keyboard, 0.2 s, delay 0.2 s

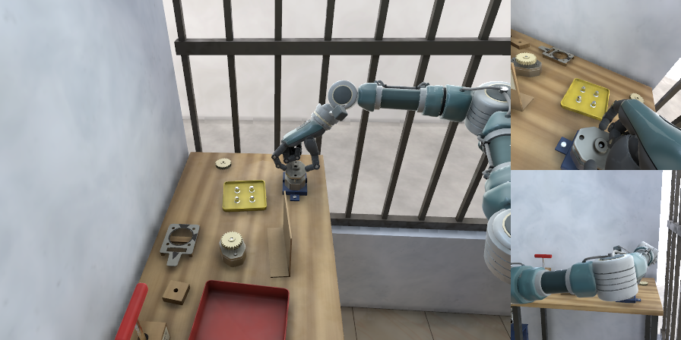R 88 570 742, -4 94 -32, -100 -2 9, 29, tips 17 18 107, 16 77 108, 7 45 63, -10 43 57, -22 42 52. Base. Camera 621, -2 60 80, 100 3 0

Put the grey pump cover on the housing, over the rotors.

> a2 f2 x15
